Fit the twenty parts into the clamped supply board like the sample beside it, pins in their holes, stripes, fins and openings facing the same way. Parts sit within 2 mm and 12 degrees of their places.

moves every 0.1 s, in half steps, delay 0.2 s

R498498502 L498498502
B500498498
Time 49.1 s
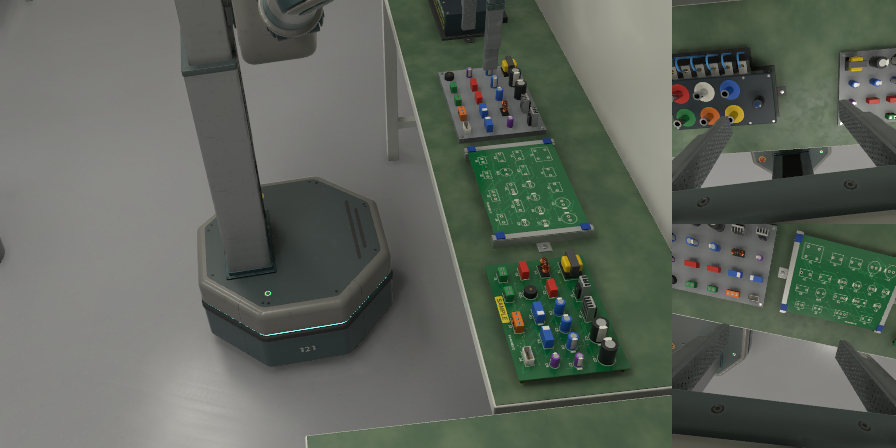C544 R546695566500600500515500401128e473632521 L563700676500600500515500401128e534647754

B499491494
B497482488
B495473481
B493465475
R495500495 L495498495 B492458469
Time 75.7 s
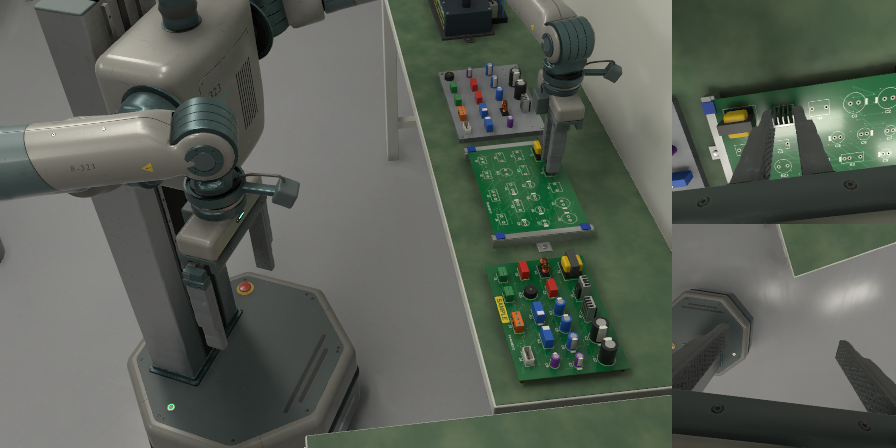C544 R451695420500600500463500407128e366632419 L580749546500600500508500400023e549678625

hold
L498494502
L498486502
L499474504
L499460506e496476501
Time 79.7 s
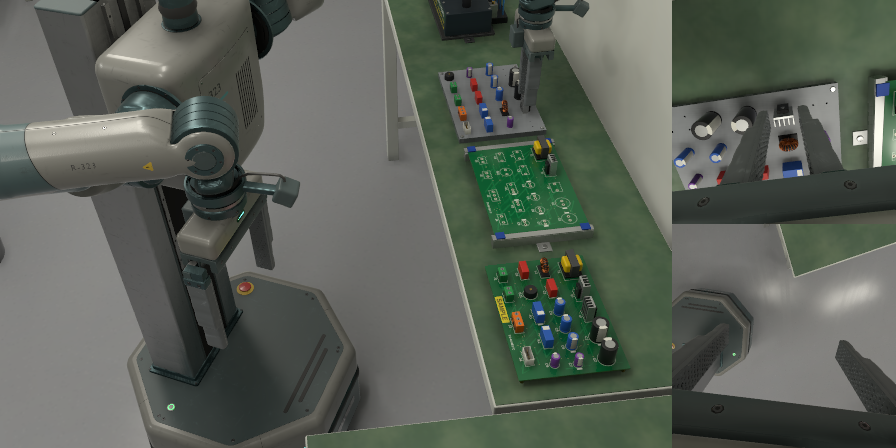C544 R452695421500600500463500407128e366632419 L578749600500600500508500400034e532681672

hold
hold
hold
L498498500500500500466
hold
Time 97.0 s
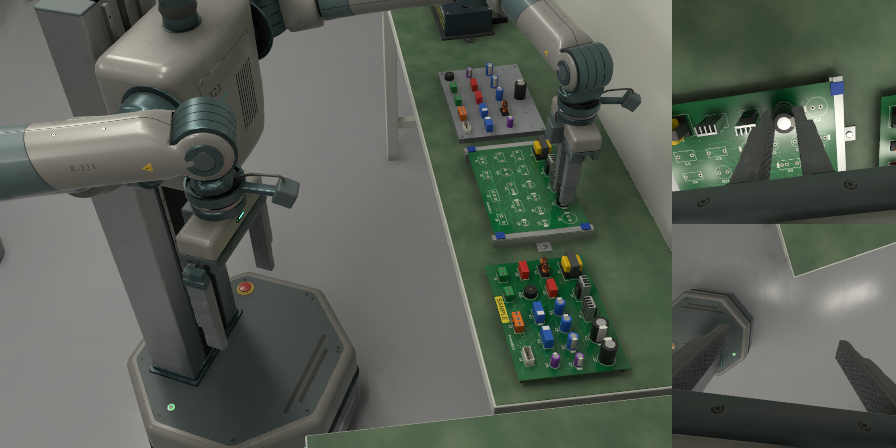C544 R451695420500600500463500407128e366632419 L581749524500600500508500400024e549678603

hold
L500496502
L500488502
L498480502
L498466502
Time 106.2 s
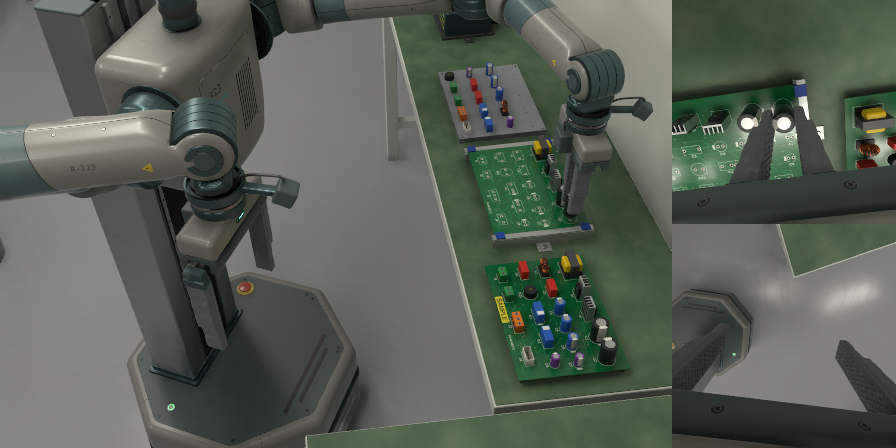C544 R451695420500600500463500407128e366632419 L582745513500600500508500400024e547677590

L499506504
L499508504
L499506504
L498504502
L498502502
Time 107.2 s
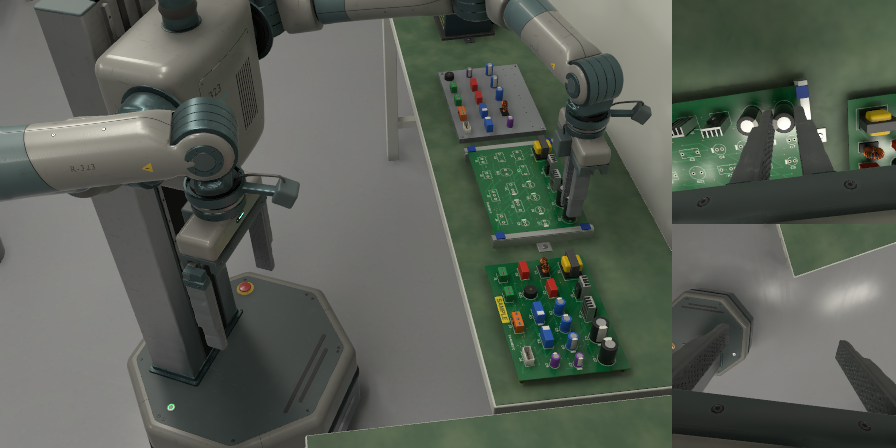C544 R451695420500600500463500407128e366632419 L582747513500600500508500400024e547678591

L498506502
L498504502
hold
hold
L499500504500500500510
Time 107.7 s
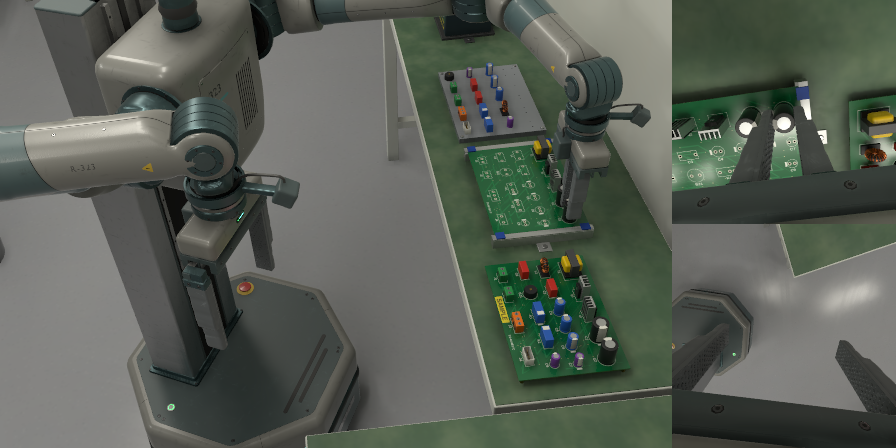C544 R452695420500600500463500407128e366632419 L582749513500600500508500400024e547679591

L499500504500500500506
hold
hold
L498496502
L498490502
L498480502
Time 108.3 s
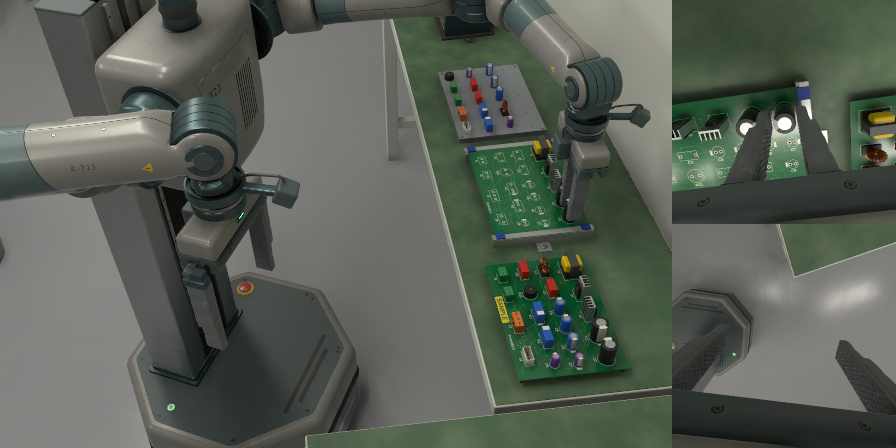C544 R451695420500600500463500407128e366632419 L582749513500600500508500400030e547679591

L498464502
L499454504
L496460517
L493476535500500500507
L487488570
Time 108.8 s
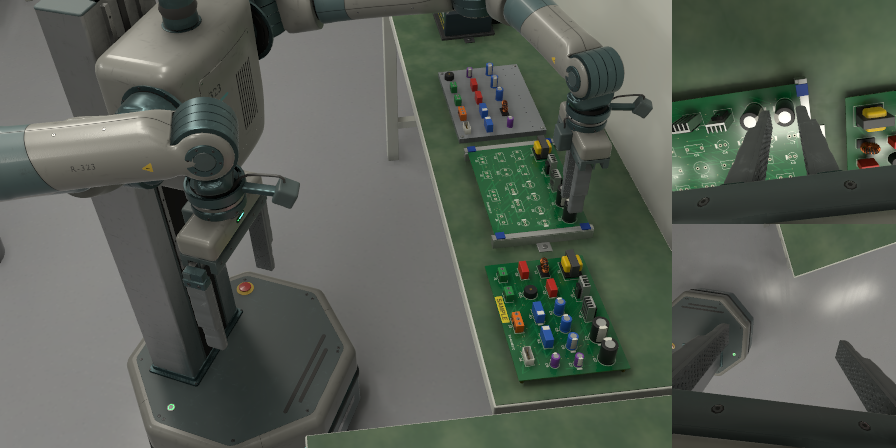C544 R451695420500600500463500407128e366632419 L582743513500600500508500400030e547676591

L481494601e510488606
L476496624e507488628
L473498633
L472498635
L472498637
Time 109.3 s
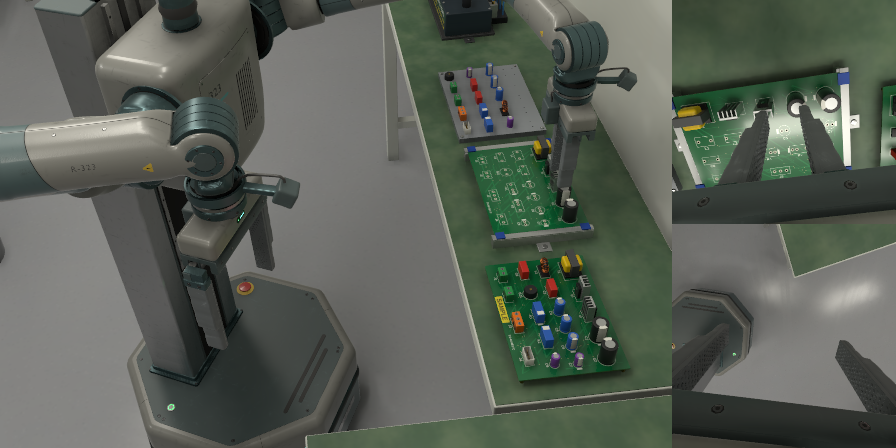C544 R452695420500600500463500407128e366632419 L579741530501600500508500400037e549673607

L472500637
L474500639
L474500637e469504627
L474498637e462504624
L474498637e456506623
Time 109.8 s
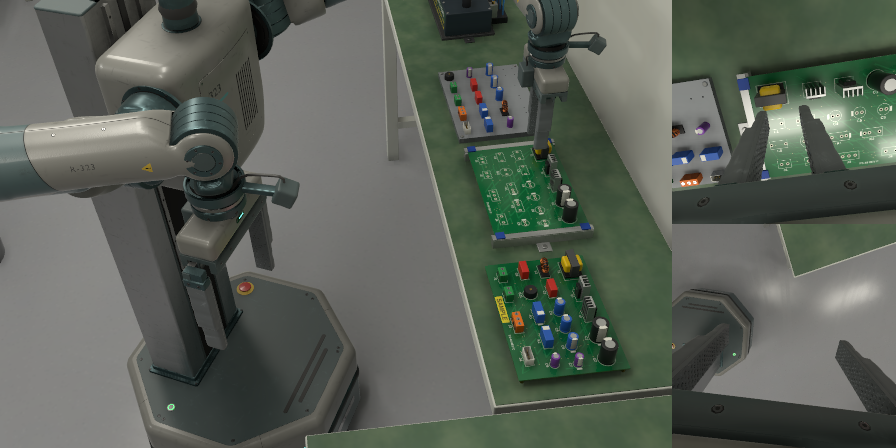C544 R451695420500600500463500407128e366632419 L574741558500600500508500400037e546673636

L474498637e450512622
L473500633e447516614
L475502627e445520604
L477510602e453518583
L484518575
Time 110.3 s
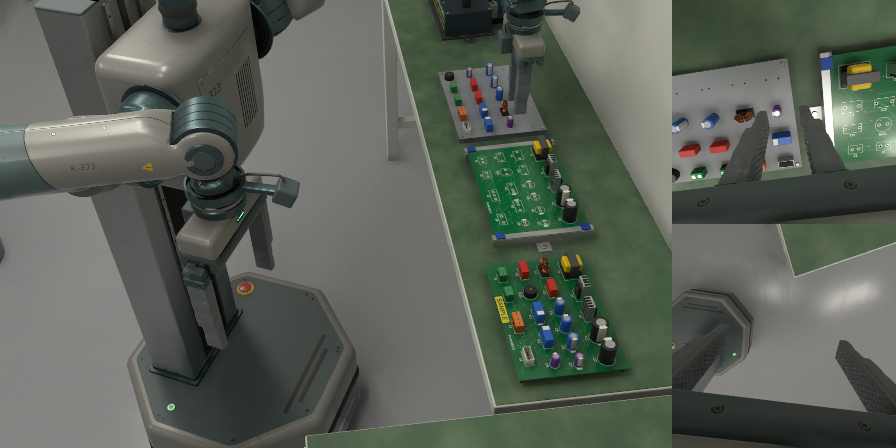C544 R452695421500600500463500407128e366632419 L569742587500600500508500400037e536675663

L489520542
L496518519
L499510506
L498504502
hold
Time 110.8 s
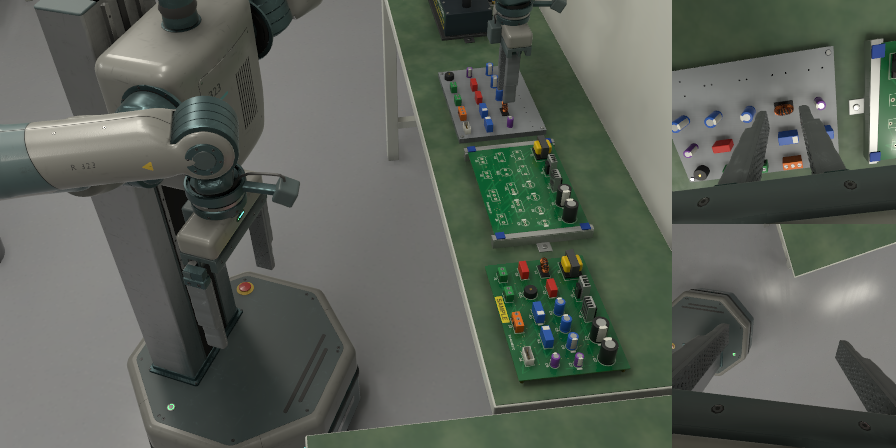C544 R452695421500600500463500407128e366632419 L566745599500600500508500400037e529678675

hold
L498508502
L498520500
L498528500
L498530500
L498530502
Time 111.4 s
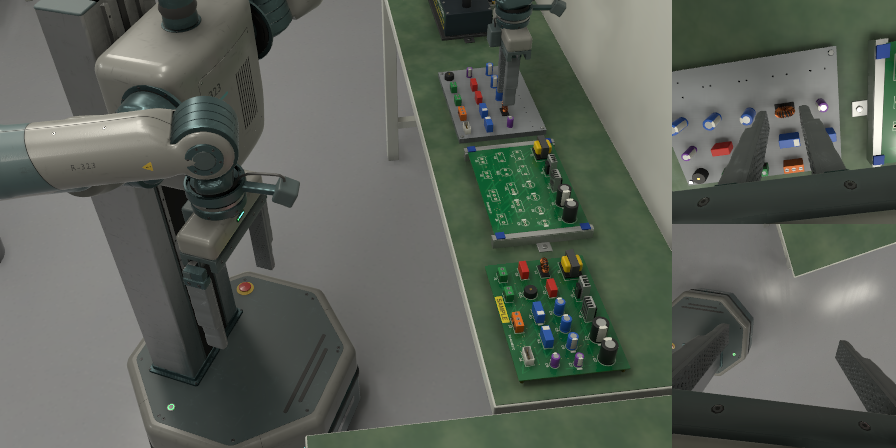C544 R452695421500600500463500407128e366632419 L566747599500600500508500400037e529679675

L498526502
L498520502
L498514500
hold
hold
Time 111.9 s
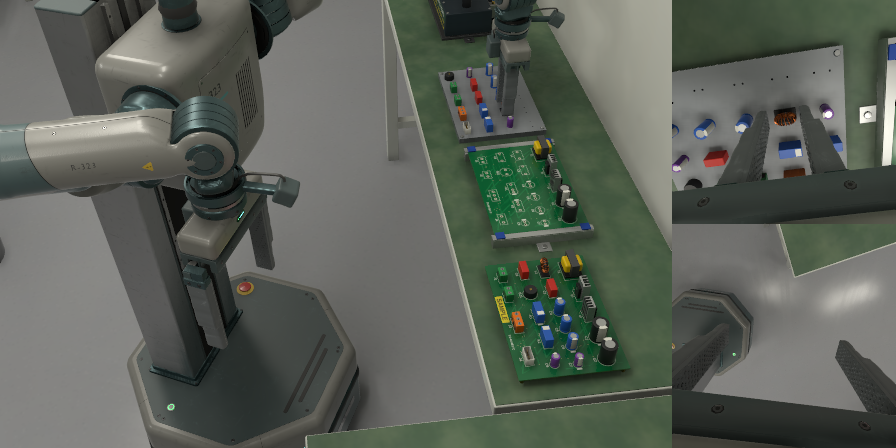C544 R452695421500600500463500407128e366632419 L566753599500600500508500400037e530682675

L498500500
L498500500500500498463
hold
L498498502500500500500
hold
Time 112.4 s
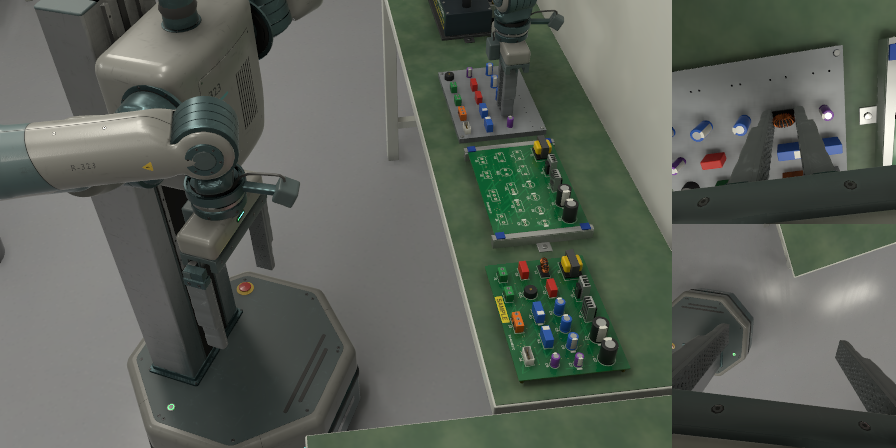C544 R452695420500600500463500407128e366632419 L566754599500600500508500400025e530682675

hold
hold
L498490500
L499476496
L499452480
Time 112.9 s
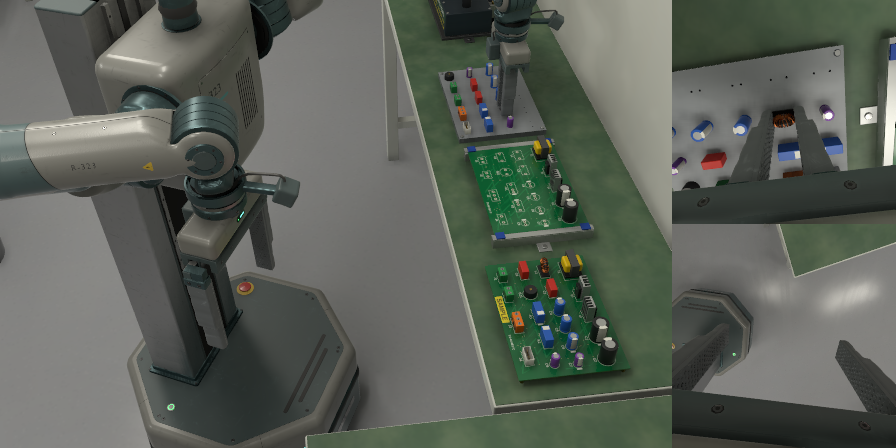C544 R452695421500600500463500407128e366632419 L566754599500600500508500400025e530682675

L498432458e520466465
L498428428e534456437
L499434401
L501456385
L500478379
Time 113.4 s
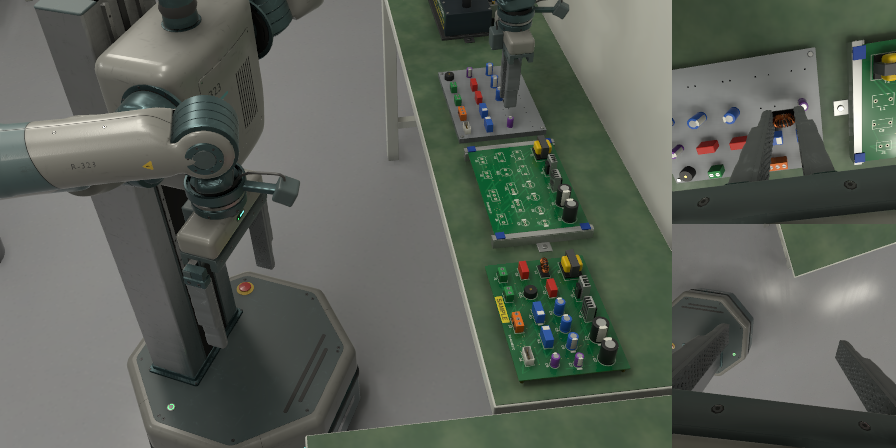C544 R452695421500600500463500407128e366632419 L566743591500600500508500400025e532678671

L500498381
L499512387e539494400
L500530407
L499542434
L499542464
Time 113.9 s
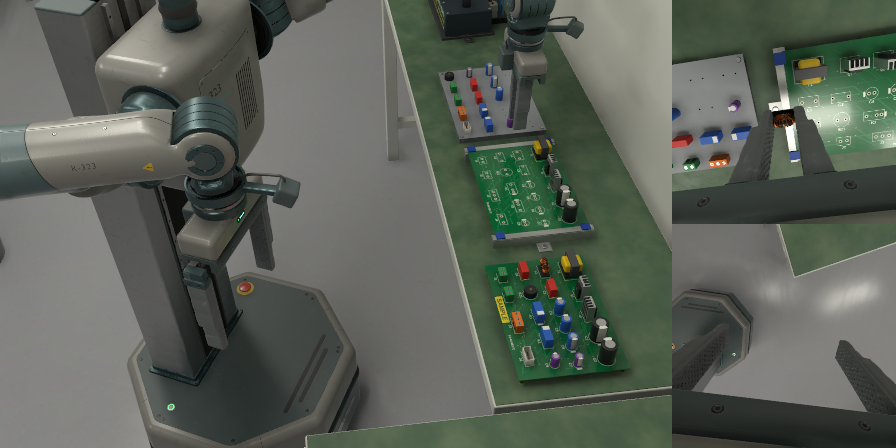C544 R452695420500600500463500407128e366632419 L567741566500600501508501400025e542673649

L498530486
L497516496
hold
hold
hold
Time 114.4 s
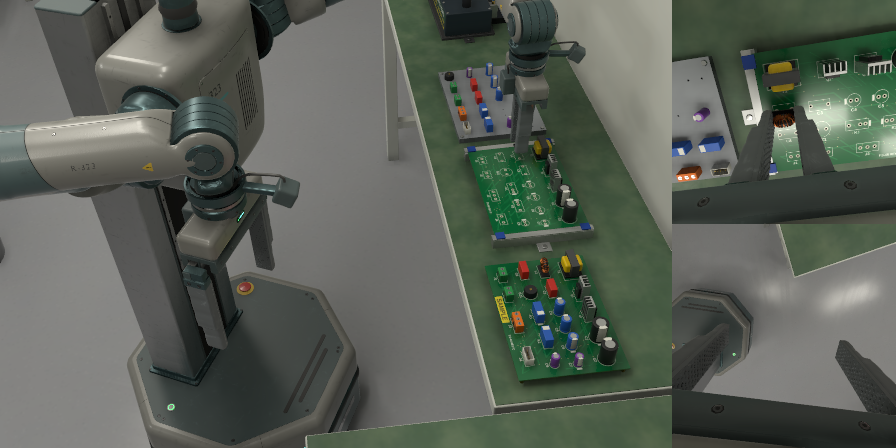C544 R452695420500600500463500407128e366632419 L567748559500600500508500400025e545676642

L500504502
L500508502
L500510502
L500506502
L498504502
L498502502
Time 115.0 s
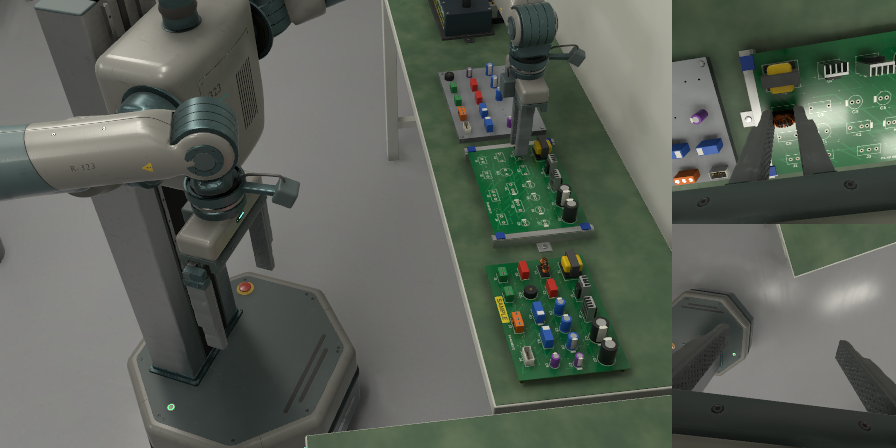C544 R452695420500600500463500407128e366632419 L567749559500600500508500400025e545676641

L498502502
L498502502
L498504502
L498506502
L498508502
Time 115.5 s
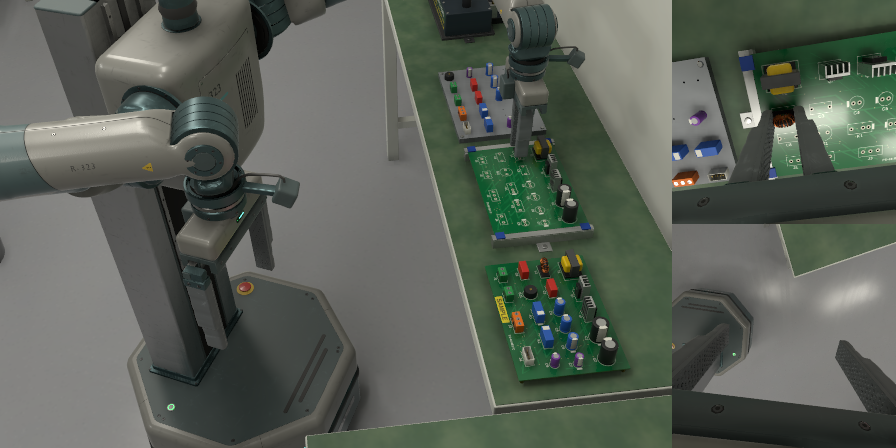C544 R452695420500600500463500407128e366632419 L567750559500600500508500400025e545677642

L500508502
hold
hold
hold
hold
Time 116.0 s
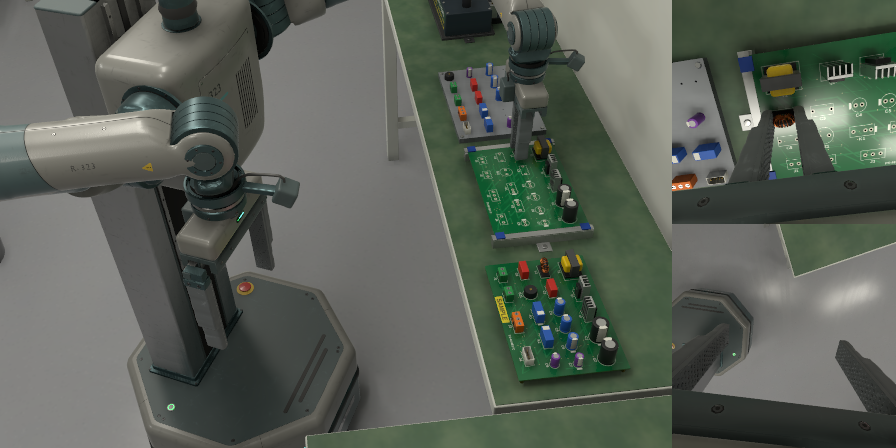C544 R451695420500600500463500407128e366632419 L567752560500600500508500400025e545678642

hold
L498500500500500500510
L498500500500500500506
hold
L498498502
L498492502
L498484502
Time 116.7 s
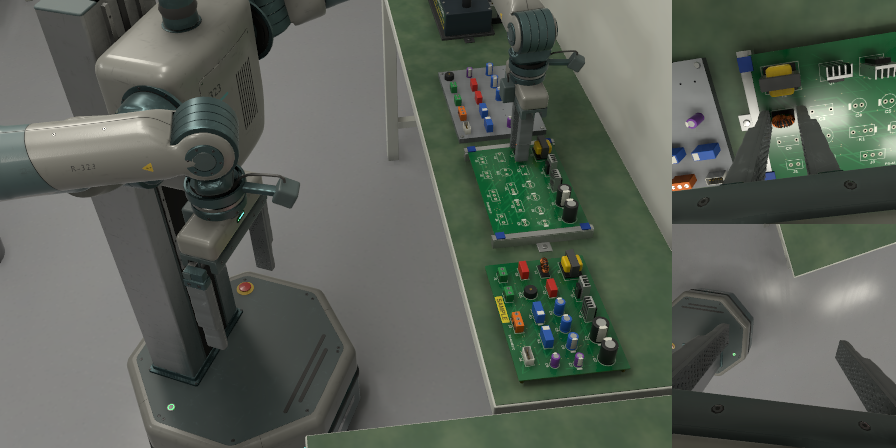C544 R452695420500600500463500407128e366632419 L567752559500600500508500400031e546678641

L498470502
L499454504
L496450515
L493458535
L484476563500500500505e479488557
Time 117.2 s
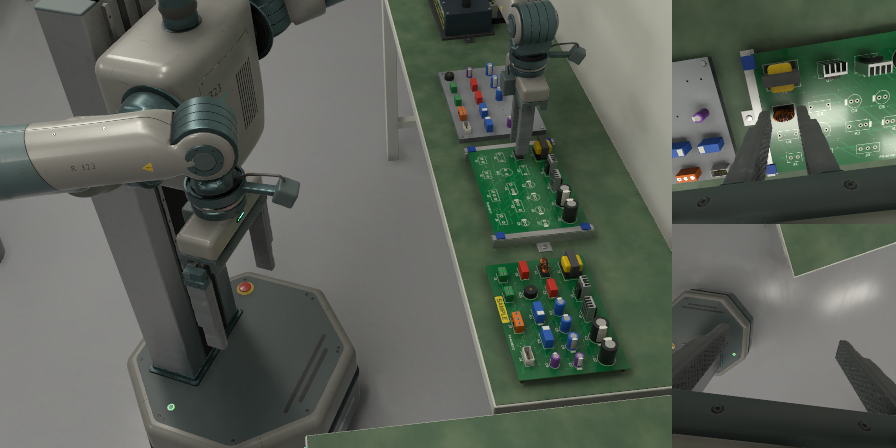C544 R452695420500600500463500407128e366632419 L567747560500600500508500400031e545676641

L478488594e468498589
L473496617e458504607
L471498627e449512616
L469500631e443516615
L469498629e437518613
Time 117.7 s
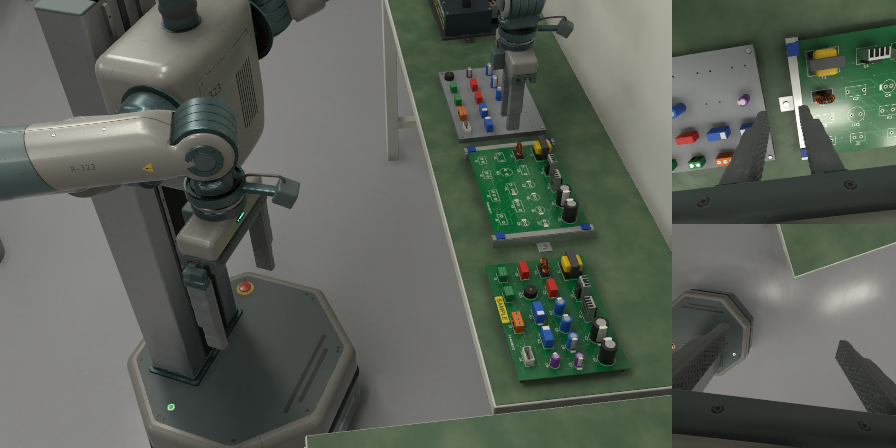C544 R452695420500600500463500407128e366632419 L564743576500600500508500400036e540674655

L469498629e430518610
L469498629
L469500629
L471502627
L475510612
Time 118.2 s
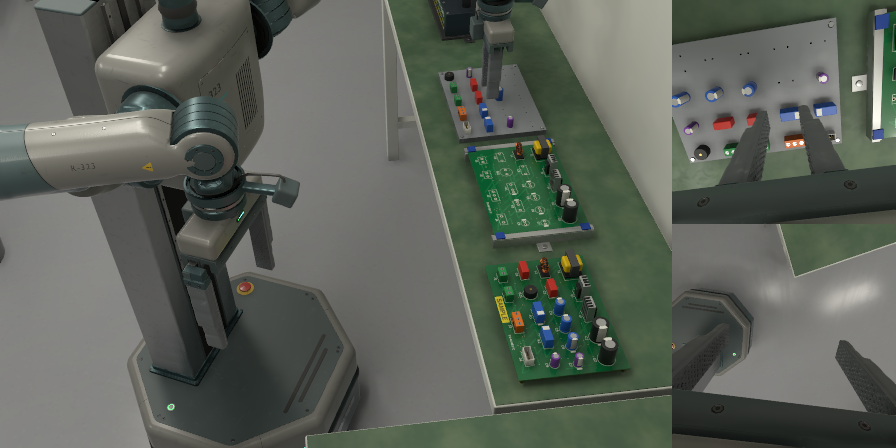C544 R452695421500600500463500407128e366632419 L557743603500600500508500400036e526678679

L479522586
L485528554
L492526527
L497516510
hold
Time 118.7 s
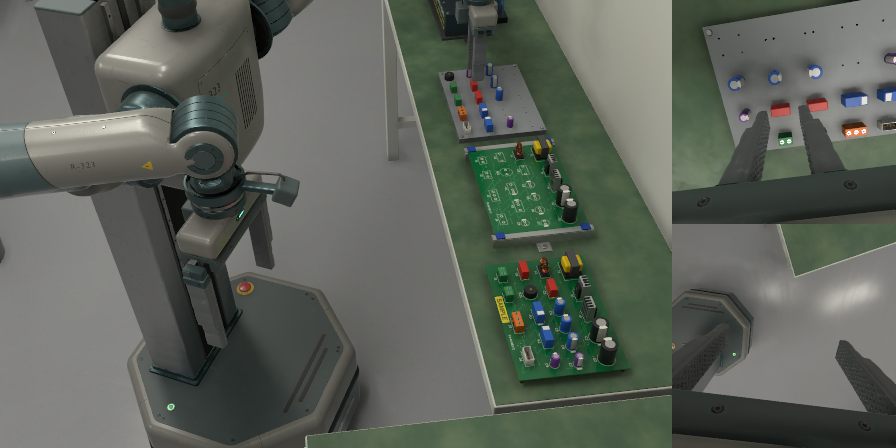C544 R452695421500600500463500407128e366632419 L553746622500600500508500400036e512684695

L498502502
hold
hold
hold
hold
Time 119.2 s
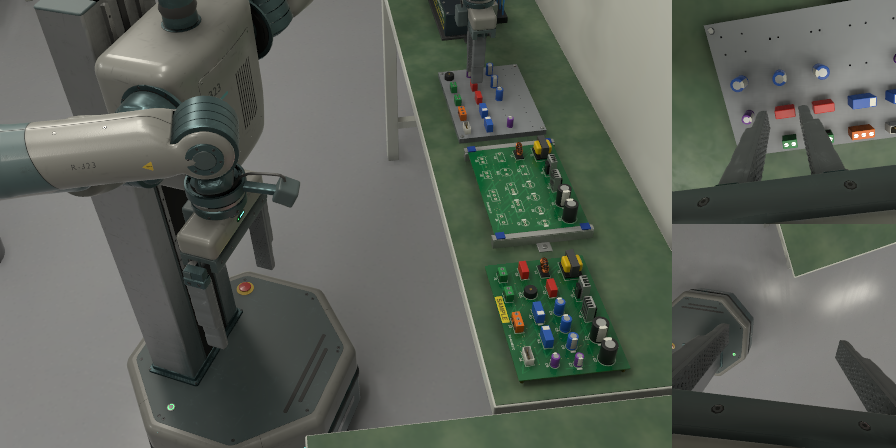C544 R452695421500600500463500407128e367632419 L553748623500600500508500400036e511685696

hold
L498498498
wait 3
L498510498
L498520500
L498528500
L498528500
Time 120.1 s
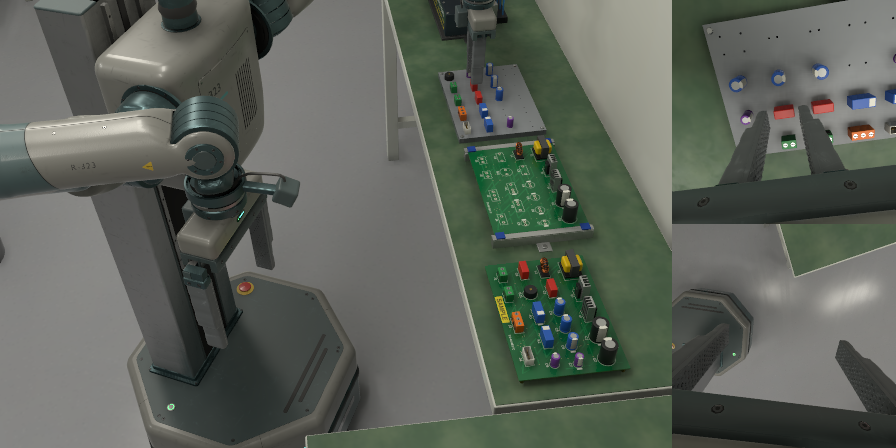C544 R452695421500600500463500407128e367632419 L553749622500600500508500400036e511685696

L498524500
L500518500
hold
hold
L498500500
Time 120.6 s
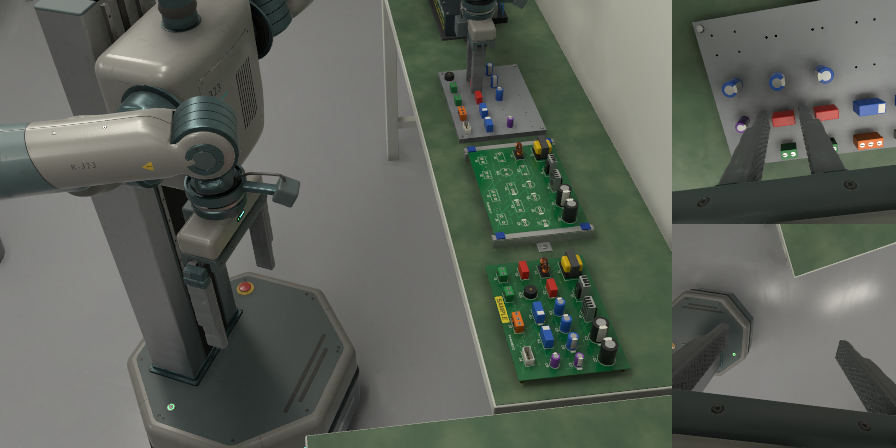C544 R452695421500600500463500407128e367632419 L553754622500600500508500400036e511687696

L498498500500500500464
hold
hold
L498498500
hold
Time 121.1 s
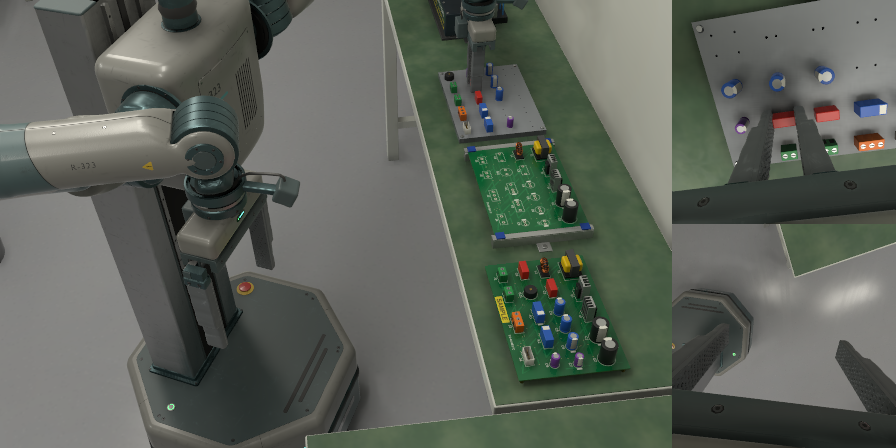C544 R452695421500600500463500407128e367632419 L553755622500600500508500400025e511687696

hold
L498490500
L498478498
L501452490
L503432477e518472483
L511428444e543458458
L516436411
L523458384500500500500
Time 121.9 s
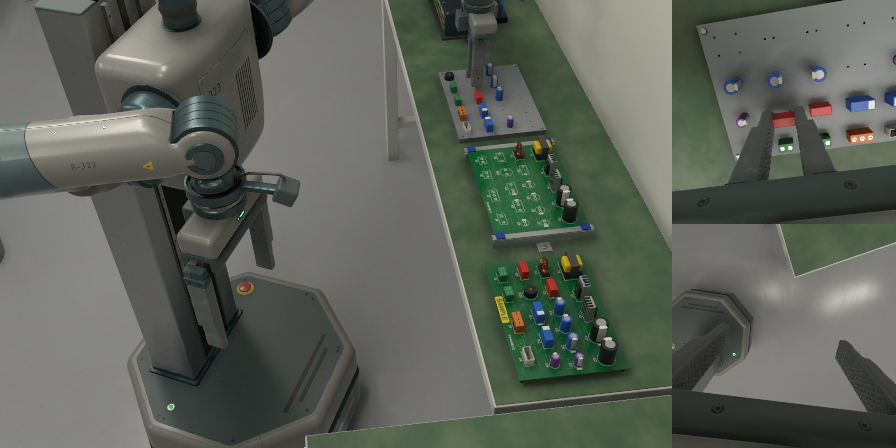C544 R452695421500600500463500407128e366632419 L553748621500600500508500400025e512685695

L525476370
L524490364
L526496363e577474385
L526498361e571476382
L526498363e564476376
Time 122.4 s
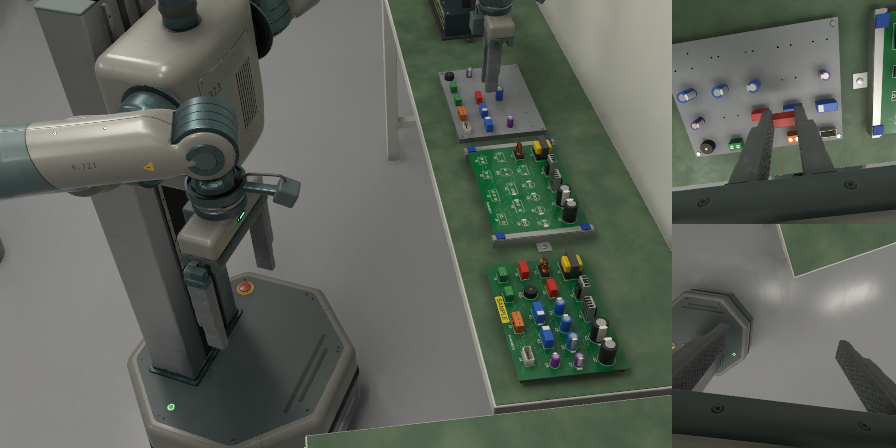C544 R452695420500600500463500407128e367632419 L558740598499600501508501400025e528677677

L526498361
L526500363
L524500366
L523500372
L518504397
